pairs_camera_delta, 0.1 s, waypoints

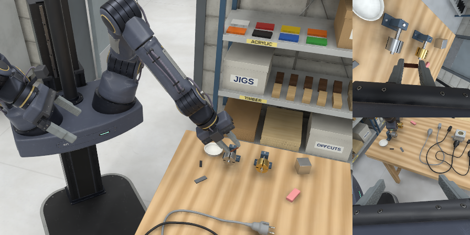R -269 17 977, 73 51 45, 11 56 -82, 110. L 178 91 1197, 61 61 50, 79 -50 -36, 29. Camera 904, 0 -80 -60

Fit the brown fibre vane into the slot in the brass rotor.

R: position x=+0 y=-1 z=+0 rotation rx=-0.1 ry=+0.0 rz=+0.0 | L: position x=+11 y=-2 z=-3 rotation rx=-6.5 ry=-6.4 rz=-2.8 grip=-29
